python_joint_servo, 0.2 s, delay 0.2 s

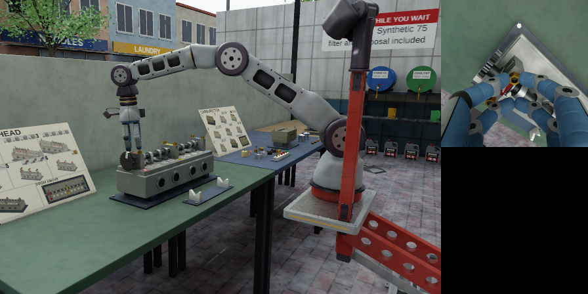R joints -24 51 53 -1 80 71, 943 279 200, -6 -5 -100, 69 -73 0, 9, tips 18 -12 146, 18 13 146, -18 6 144, -18 -7 144. Torso joints 391. Base. Camera 56 1088 441, 53 -83 -20, -84 -54 2
arm.servo_j([-0.411, 0.892, 0.932, -0.024, 1.392, 1.232])
arm.gripper.move(0.009)
arm.move_thumb(0.018, -0.012, 0.146)
arm.move_index(0.018, 0.013, 0.146)
arm.move_middle(-0.018, 0.006, 0.144)
arm.move_ring(-0.018, -0.007, 0.144)
torso.move(0.391)
base.move(0.000, 0.000, 0.000)

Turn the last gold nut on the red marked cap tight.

arm.servo_j([-0.412, 0.892, 0.933, -0.070, 1.342, 0.274])
arm.gripper.move(0.013)
arm.move_thumb(0.018, -0.015, 0.146)
arm.move_index(0.018, 0.015, 0.146)
arm.move_middle(-0.018, 0.008, 0.144)
arm.move_ring(-0.018, -0.009, 0.144)
